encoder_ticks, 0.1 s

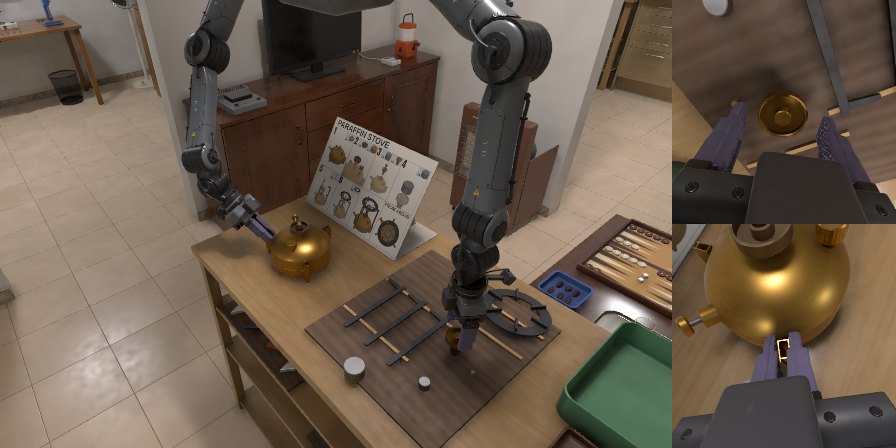R joints 38 5 -106 37 -38 28 -2, 272 19 65, -39 59 -71, 84 54 0, 12. L joints 18 69 -95 67 -13 3 57, 148 598 83, 0 -1 -100, -57 -82 0, 73. Torso joints 785. Base. Camera 759 955 854, -50 -64 -59, -78 63 -2
2476,2102,847,2472,1616,2364,2029,12,2252,2833,963,2806,1902,2084,2691,73,785,0,0,2048

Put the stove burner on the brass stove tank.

2477,2101,845,2471,1614,2365,2028,0,2245,2808,964,2772,1908,2088,2691,75,785,0,0,2048
